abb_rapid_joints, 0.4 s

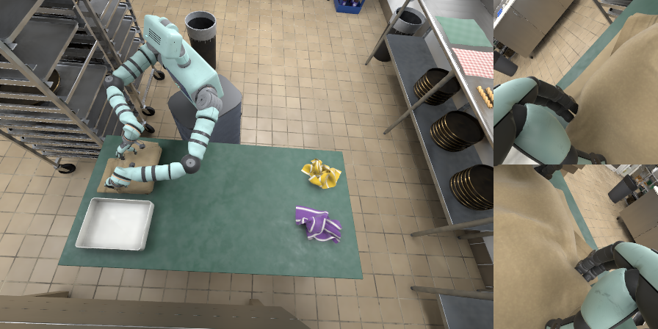R joints 94 14 -76 82 82 -112 135, 539 90 59, 0 -1 -100, 98 -20 0, 52, tips 12 7 104, 17 72 105, 3 72 105. L joints 68 52 -43 74 98 -71 6, 656 219 62, 0 0 -100, -75 66 0, 50, tips 13 -8 104, 17 -71 105, 4 -71 105. Torso joints 182. Base. Camera 458 872 1147, -32 -29 -90, -77 64 7
T_ROB_R: MoveAbsJ [94.2,14.5,-76.0,81.7,81.7,-111.8,134.6], vmax, fine, tool0;
T_ROB_R: g_MoveTo 52.0;
T_ROB_R: Set_thumb [12.3,7.5,104.0];
T_ROB_R: Set_index [17.5,71.9,105.1];
T_ROB_R: Set_middle [3.4,72.4,105.3];
T_ROB_L: MoveAbsJ [67.5,51.9,-43.2,74.2,98.4,-70.9,6.1], vmax, fine, tool0;
T_ROB_L: g_MoveTo 50.4;
T_ROB_L: Set_thumb [12.6,-8.0,104.5];
T_ROB_L: Set_index [17.3,-71.1,105.2];
T_ROB_L: Set_middle [3.6,-70.8,105.0];
Set_torso [182.2];
Set_base [0.0,0.0,0.0];

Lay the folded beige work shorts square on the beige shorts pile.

T_ROB_R: g_MoveTo 37.3;
T_ROB_R: Set_thumb [12.3,14.3,104.1];
T_ROB_R: Set_index [17.5,63.5,105.1];
T_ROB_R: Set_middle [3.4,64.2,105.3];
T_ROB_L: g_MoveTo 36.9;
T_ROB_L: Set_thumb [12.6,-14.8,104.5];
T_ROB_L: Set_index [17.3,-63.5,105.2];
T_ROB_L: Set_middle [3.5,-62.8,105.2];
